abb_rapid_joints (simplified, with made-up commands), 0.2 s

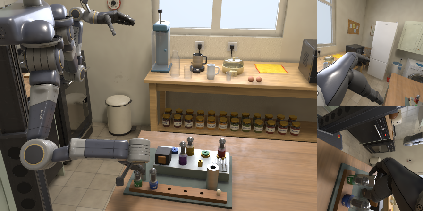R joints 93 34 -83 84 82 -102 -151, 349 -275 102, 42 38 -83, -67 74 0, 25, tips 16 19 124, 15 75 126, 6 44 74, -10 41 66, -22 39 60. L joints 82 39 -14 133 84 -92 42, 364 306 512, 58 -60 -55, -81 -44 -38, 96, tips 15 12 123, 21 -106 124, 4 -106 125, -13 -107 122, -28 -104 102. Torso joints 750. Base. Camera 281 -1220 797, 15 89 -42, 99 -17 -2
T_ROB_R: MoveAbsJ [92.9,34.4,-82.9,83.5,81.5,-102.3,-151.3], v10, fine, tool0;
T_ROB_R: g_MoveTo 25.2;
T_ROB_R: Set_thumb [15.6,18.9,124.1];
T_ROB_R: Set_index [15.3,74.7,125.6];
T_ROB_R: Set_middle [6.2,43.5,74.1];
T_ROB_R: Set_ring [-9.9,40.7,66.4];
T_ROB_R: Set_little [-21.5,38.7,59.7];
T_ROB_L: MoveAbsJ [82.0,39.0,-13.9,133.3,83.6,-92.3,42.0], v10, fine, tool0;
T_ROB_L: g_MoveTo 96.0;
T_ROB_L: Set_thumb [15.0,12.0,123.1];
T_ROB_L: Set_index [21.1,-105.6,124.2];
T_ROB_L: Set_middle [4.0,-106.2,125.3];
T_ROB_L: Set_ring [-12.6,-106.9,121.5];
T_ROB_L: Set_little [-28.2,-104.4,102.2];
Set_torso [749.9];
Set_base [0.0,0.0,0.0];

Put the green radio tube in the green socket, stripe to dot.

T_ROB_R: MoveAbsJ [92.9,33.4,-83.7,80.9,80.0,-100.9,-153.9], v100, fine, tool0;
T_ROB_R: g_MoveTo 20.1;
T_ROB_R: Set_thumb [15.6,21.3,124.1];
T_ROB_R: Set_index [15.3,69.8,125.6];
T_ROB_R: Set_middle [6.0,43.6,73.8];
T_ROB_R: Set_ring [-9.9,40.7,65.9];
T_ROB_R: Set_little [-21.3,38.7,59.7];
Set_base [-0.1,-0.2,0.0];
